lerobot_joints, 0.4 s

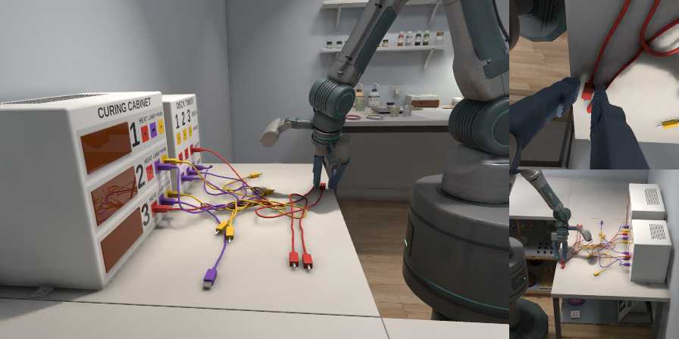R joints -31 17 134 -39 37 143, 393 107 24, 17 -34 -92, 97 22 10, 21. Torso joints 38. Base. Camera 164 904 314, 45 -84 -30, -88 -47 -3
{"j1.pos": -31.1, "j2.pos": 16.6, "j3.pos": 134.2, "j4.pos": -39.1, "j5.pos": 37.5, "j6.pos": 142.7, "grip.pos": 24, "t1.pos": 37.9, "forward.pos": 0.0, "left.pos": 0.0, "turn_left.pos": 0.0}

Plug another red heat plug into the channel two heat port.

{"j1.pos": -30.5, "j2.pos": 17.3, "j3.pos": 134.8, "j4.pos": -40.5, "j5.pos": 36.3, "j6.pos": 143.7, "grip.pos": 24, "t1.pos": 38.0, "forward.pos": 0.0, "left.pos": 0.0, "turn_left.pos": 0.0}
